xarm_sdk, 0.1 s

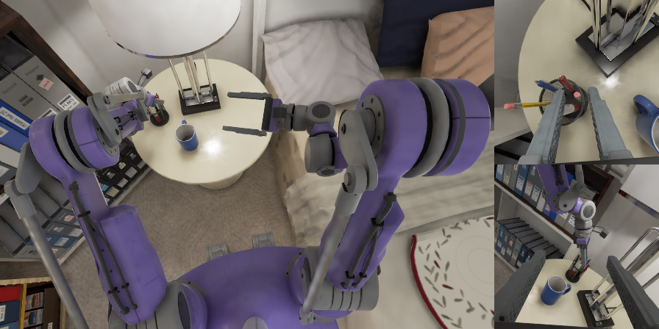R 399 -51 380, 44 87 -21, 86 -34 37, 80. L 658 197 156, 48 -17 -86, -55 -83 -14, 30. Camera 13 -12 975, 35 -8 -93, -22 -98 0
right.set_servo_cartesian([399.0, -51.2, 380.4, 119.5, -64.8, 126.2])
right.set_gripper_position(850)
left.set_servo_cartesian([657.8, 197.3, 156.0, -170.6, -29.6, -38.2])
left.set_gripper_position(317)

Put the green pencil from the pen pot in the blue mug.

right.set_servo_cartesian([398.8, -51.4, 380.5, 119.4, -64.8, 126.3])
left.set_servo_cartesian([661.4, 195.9, 149.2, -170.6, -29.6, -38.2])
